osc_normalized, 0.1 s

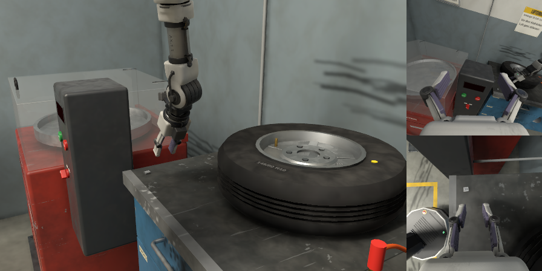R 614 -223 97, 35 40 -85, 72 -69 -3, 35. L 582 330 400, 77 -63 -7, -61 -77 19, 96. Camera -299 -595 471, 91 26 -32, 27 -96 0

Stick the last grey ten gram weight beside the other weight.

[0.005, 0.056, -0.048, 0.002, -0.014, 0.021, 0.27, 0.000, 0.000, 0.000, 0.000, 0.000, 0.000, -1.00]
